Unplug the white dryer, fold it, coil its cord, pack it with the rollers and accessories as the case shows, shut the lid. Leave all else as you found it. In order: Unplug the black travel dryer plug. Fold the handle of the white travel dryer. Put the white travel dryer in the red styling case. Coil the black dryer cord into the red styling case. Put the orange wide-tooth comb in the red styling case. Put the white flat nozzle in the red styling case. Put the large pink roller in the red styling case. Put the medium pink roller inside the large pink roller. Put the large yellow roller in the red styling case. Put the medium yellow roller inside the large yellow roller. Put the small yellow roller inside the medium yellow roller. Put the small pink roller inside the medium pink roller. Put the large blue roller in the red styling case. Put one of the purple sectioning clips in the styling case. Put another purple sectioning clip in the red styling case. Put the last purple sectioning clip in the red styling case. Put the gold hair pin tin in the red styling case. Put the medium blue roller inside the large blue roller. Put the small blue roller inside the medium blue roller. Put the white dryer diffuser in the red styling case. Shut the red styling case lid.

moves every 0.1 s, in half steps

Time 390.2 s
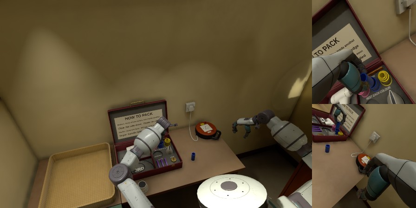C535 R657757511501600500435500576058t522519653i530597655m505597655e729732399 L505774528500600499531499405029t521469653i530422655m505417655e446739411

L502512505
L502510505501500503500
L500510504501500503500
L501510503
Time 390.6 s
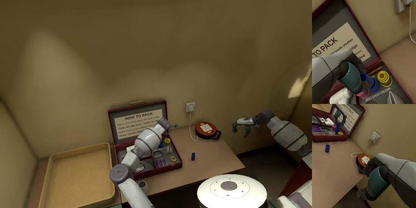C535 R657758511501600500435500576058t522519653i530597655m505597655e729732399 L505776530498600500531501405029t521469653i530422655m505417655e447740412

L500512500
L500512500
L498512499
L500512500
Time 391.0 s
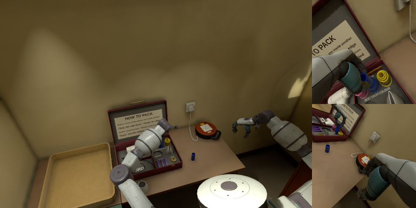C535 R657757511501600500435500576058t522519653i530597655m505597655e729732399 L505779530498600500531501405029t521469653i530422655m505417655e446742411

L500512500
L500512500
L500512500e497500496
L500512500
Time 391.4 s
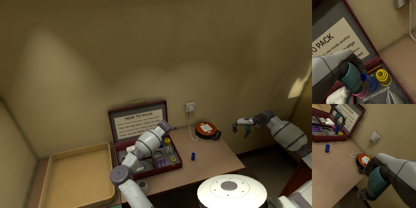C535 R657757511501600500435500576058t522519653i530597655m505597655e729732399 L505782530498600500531501405029t521469653i530422655m505417655e446743411

L500510500
L500512500m501504498
L500512500
L500512500
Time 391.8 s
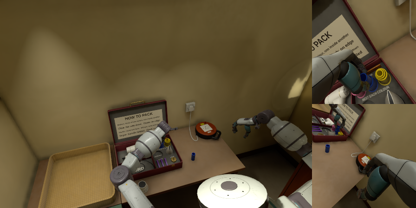C535 R657758511501600500435500576058t522519653i530597655m505597655e729732399 L505784530498600500531501405029t521470654i530422655m506418654e446744411

L500512500
L500510500
L500512500
L500512500
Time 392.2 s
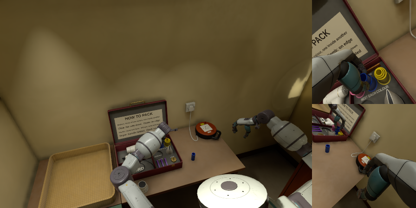C535 R657757511501600500435500576058t522519653i530597655m505597655e729732399 L505786530498600500531501405029t521470654i530422655m506418654e446745411

L500512500
L500512500
L500510500
hold
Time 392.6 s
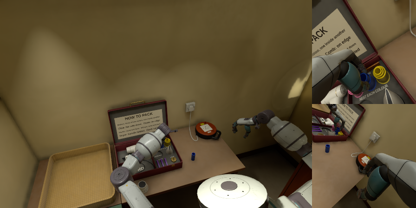C535 R657757511501600500435500576058t522519653i530597655m505597655e729732399 L505789530498600500531501405029t521470654i530422655m506418654e446746411

hold
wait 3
L502498501
hold
hold
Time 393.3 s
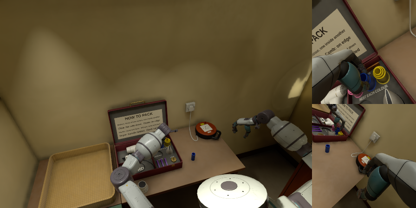C535 R657758511501600500435500576058t522519653i530597655m505597655e729732399 L505789530498600500531501405029t521470654i530422655m506418654e446746411

hold
Lt501493499i500504499m500502500
Lt500499500i500501500m500501500
Lt500501500i500499500m500499500
hold
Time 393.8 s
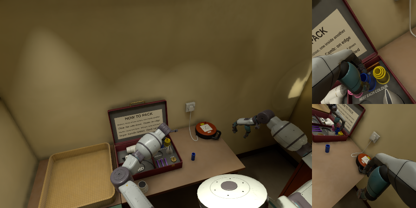C535 R657758511501600500435500576058t522519653i530597655m505597655e729732399 L505789530498600500531501405032t521471654i530420655m506417654e446746411

Lt500501500i500499500m500499500
Li500499500m500498500
Lt500504500i500495500m500495500
Lt501507499i500489499m500492500
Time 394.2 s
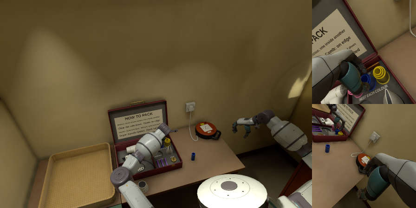C535 R657757511501600500435500576058t522519653i530597655m505597655e729732399 L505789530498600500531501405038t521474654i530418655m506414654e446746411

Lt501505499i499489499m500493500
Lt501501500m500496500
Lt500499500
hold
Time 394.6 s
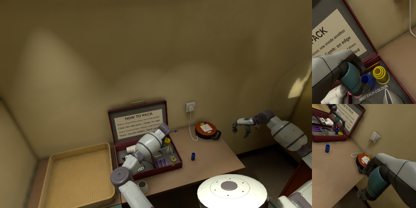C535 R657757511501600500435500576058t522519653i530597655m505597655e729732399 L505789530498600500531501405048t521476653i530408654m506408654e446746411

L504492497
L510474494
L530462484e504478506
L558466469500502500500e507480508
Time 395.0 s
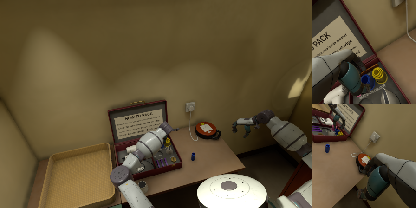C535 R656758511501600500435500576058t522519653i530597655m505597655e729732399 L508784528498600500531501405048t521476653i530408654m506408654e447744411

L583476454e513488511
L598482446499502497500e519494516
L606490444e524498519
L608494445498502499500e534498526
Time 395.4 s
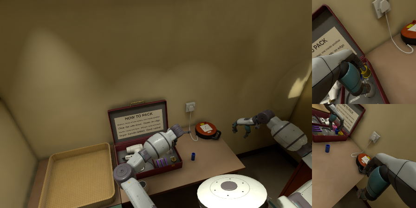C535 R657757511501600500435500576058t522519653i530597655m505597655e729732399 L530780515499600501529501404048t521476653i530408654m506408654e450742414

L606496444e537500525
L607502442498502499500e542504528
L604506445e546504530
L598512448496502498500e546510528
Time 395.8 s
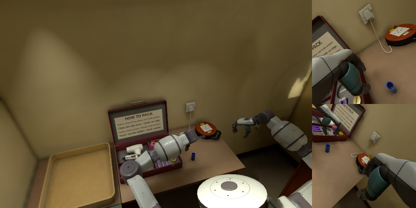C535 R657758511501600500435500576058t522519653i530597655m505597655e729732399 L553780503500600501528501404048t521476653i530408654m506408654e459743420

L581514458e542510523
L561522468498502499500e532514516
L537522480e520512510
L515512492
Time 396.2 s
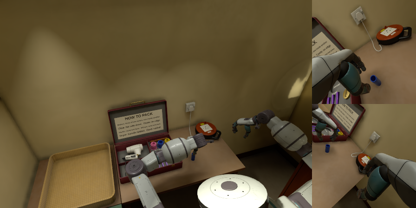C535 R657758511501600500435500576058t522519653i530597655m505597655e729732399 L564784497500600500527500404048t521476653i530408654m506408654e466745423

hold
hold
hold
L520524505499500502500t500499500i500501500m500501500
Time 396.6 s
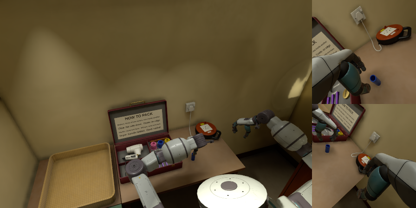C535 R657757511501600500435500576058t522519653i530597655m505597655e729732399 L564785497500600500527500404048t521476653i530408654m506408654e466746423

L538548510498498504500t500496500
L533558510t500499500i500500501
L515550505t500498500i500501500e513518504
L504530502t500501500e503510499
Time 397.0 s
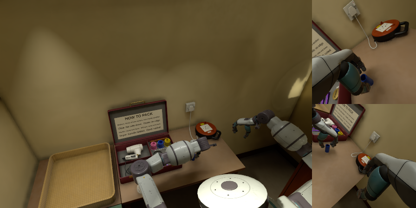C535 R657758512500600500435500576058t522519653i530597655m505597655e729732399 L570796498498600499528499404045t522474653i529409655m506409654e472750426

hold
hold
hold
hold
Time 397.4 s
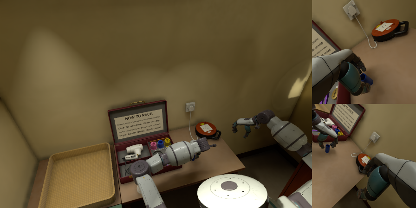C535 R657757511501600500435500576058t522519653i530597655m505597655e729732399 L570796498499600499528499404045t522475653i529410654m506409654e472751425

hold
Lt500497500i500502500m500503500
Lt500495500i500504500m500505500
hold
Lt500496500i500504500m500505500
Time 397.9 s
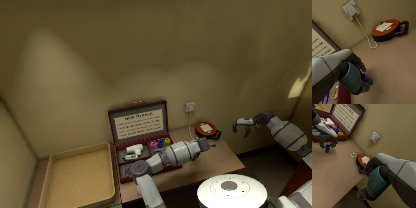C535 R657757511501600500435500576058t522519653i530597655m505597655e729732399 L570796498499600499528499404037t522471653i529413654m506413654e472751426

Lt500496500i500504500m500505500
hold
Lt500496500i500504500m500505500
Lt500496500i500504500m500505500
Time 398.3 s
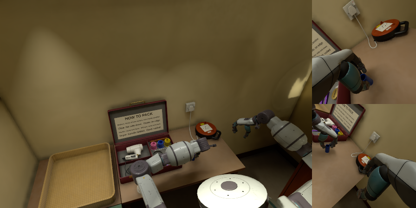C535 R657757511501600500435500576058t522519653i530597655m505597655e729732399 L570796498499600499528499404029t522467653i529417654m506418654e472751426

Lt500496500m500505500
Lt499496500i500504500m500505500
Lt499501500i500504500m500499500
Lm500499500
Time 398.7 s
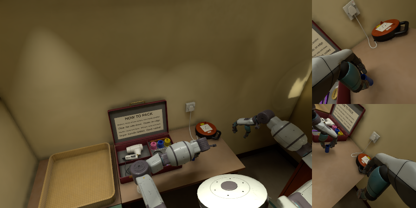C535 R657757511501600500435500576058t522519653i530597655m505597655e729732399 L570796498499600499528499404023t522465654i529422654m506422655e472751426

Li500504500
Li500504501
Li500501501
Lt501494499i500500499m500502499
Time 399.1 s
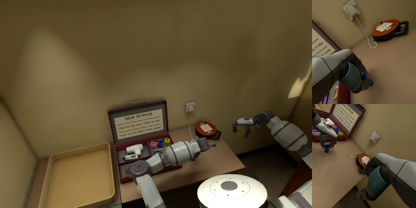C535 R657757511501600500435500576058t522519653i530597655m505597655e729732399 L570796498499600499528499404024t521467654i529425655m506421655e472751426

Lt501493498i500501498
Lt501493499m500502499
L498486499i500504499m500503499
L495460502t500494499
